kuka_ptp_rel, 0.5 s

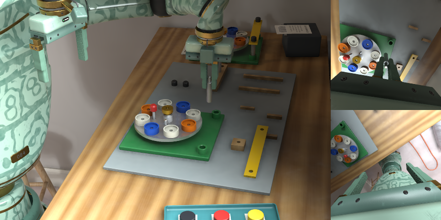R joints 137 12 -87 102 -90 113 -125, 349 12 294, 0 0 -100, 0 -100 0, 110. L joints 94 59 -69 98 138 -134 18, 507 348 140, 0 0 -100, 94 35 0, 13. Torso joints 267. Base. Camera 1135 -722 794, -50 70 -51, 82 57 -4

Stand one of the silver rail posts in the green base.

L: PTP_REL {A1 0.52, A2 -16.28, A3 -3.28, A4 -8.05, A5 -5.67, A6 3.57, A7 5.45}
L: GRIP(7.0)
